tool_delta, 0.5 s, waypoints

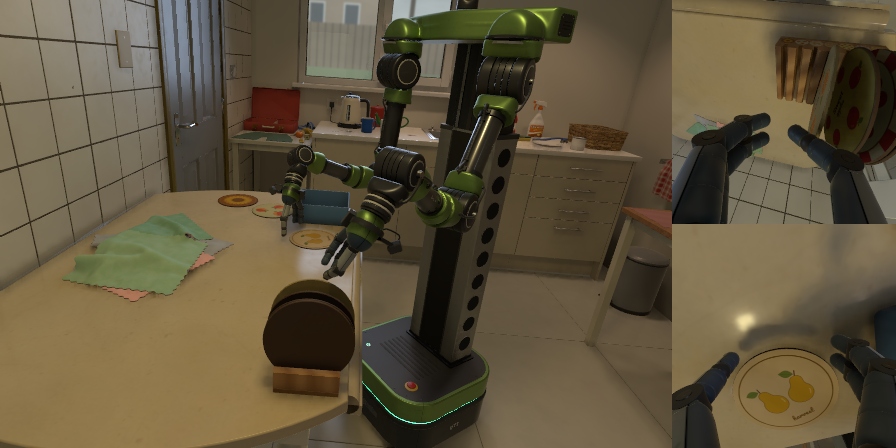R -121 531 1323, 0 100 2, 29 -2 96, 100, tips 0 -59 146, 12 58 146, -12 59 146. L 13 378 724, -49 85 19, -10 17 -98, 19, tips 0 13 146, 12 -23 147, -12 -23 146. Base. Camera 1342, 2 36 93, 100 -6 0

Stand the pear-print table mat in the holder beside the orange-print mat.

R498499511500500500499t500500500i500500500m500500500 L512447562512485492518t500515500i500497500m500497500 B500500500
